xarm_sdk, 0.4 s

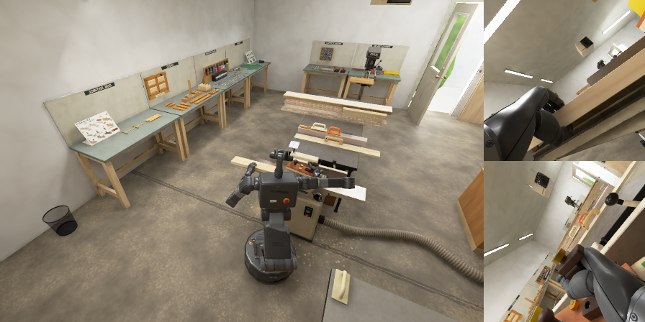R 430 -382 1011, 75 63 21, 64 -77 2, 0, tips 13 47 120, 21 45 124, 4 46 124, -13 46 121, -27 52 108. L 590 121 838, 77 -40 -49, -43 23 -87, 28, tips 15 -29 123, 17 -71 125, 3 -72 125, -12 -70 121, -28 -68 109. Base. Camera -1249 298 2289, 80 -1 -59, -2 -100 -1
right.set_servo_cartesian([429.6, -382.3, 1010.8, 6.6, -77.7, -146.7])
right.set_gripper_position(0)
right.move_thumb(13.2, 46.5, 120.3)
right.move_index(21.3, 45.0, 123.7)
right.move_middle(3.8, 45.6, 124.1)
right.move_ring(-12.7, 46.4, 121.2)
right.move_little(-27.1, 51.7, 108.0)
left.set_servo_cartesian([589.9, 120.6, 838.2, -119.5, 0.4, -117.6])
left.set_gripper_position(247)
left.move_thumb(15.1, -28.8, 122.5)
left.move_index(17.3, -71.1, 124.6)
left.move_middle(2.7, -72.1, 125.1)
left.move_ring(-12.3, -70.3, 121.4)
left.move_little(-27.6, -68.0, 108.9)
base.move(0.0, 0.0, 0.0)

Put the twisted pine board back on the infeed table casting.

right.set_servo_cartesian([430.4, -381.4, 1013.8, 3.1, -77.4, -143.2])
right.move_thumb(23.2, 88.5, 89.3)
right.move_index(17.2, 20.9, 108.7)
right.move_middle(5.8, 32.3, 115.5)
right.move_ring(-12.8, 46.5, 121.2)
right.move_little(-25.6, 52.1, 108.0)
left.set_servo_cartesian([604.2, 115.0, 875.5, -137.8, -0.5, -117.2])
left.set_gripper_position(103)
left.move_thumb(21.1, -72.8, 98.9)
left.move_index(19.9, -39.6, 112.8)
left.move_middle(4.1, -53.5, 118.0)
left.move_ring(-11.4, -60.8, 118.7)
left.move_little(-27.6, -67.8, 108.9)
base.move(-0.2, 0.1, 0.0)
